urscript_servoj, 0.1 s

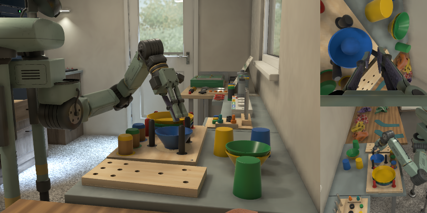R joints -67 87 51 131 -107 -88 78, 605 -62 137, 32 -46 -83, 47 -68 56, 20. Torso joints 520. Base. Camera 501 -1107 351, 5 98 -18, 100 -5 -1
servoj([-1.1672, 1.5128, 0.8820, 2.2783, -1.8735, -1.5370, 1.3547])
rq_move(213)
set_torso([0.520])
set_base([0.000, 0.000, 0.0000])

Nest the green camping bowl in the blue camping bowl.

servoj([-1.0421, 1.5504, 0.9625, 2.1732, -1.7800, -1.4861, 1.3472])
set_torso([0.524])
